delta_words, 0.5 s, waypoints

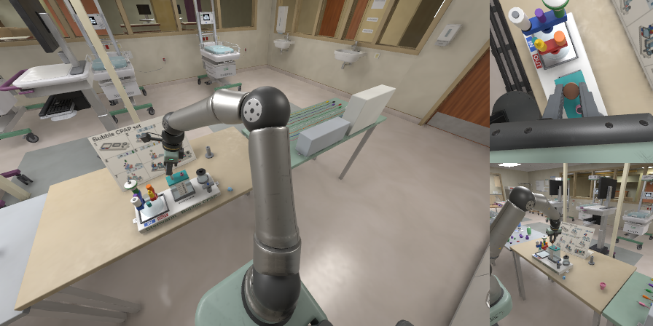R -320 498 475, -36 93 -10, -30 -1 95, 21. Base. Camera 706, 0 69 72, 100 0 0

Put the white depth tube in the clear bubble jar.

R down 29 tipaway 0 close 20 B500500500
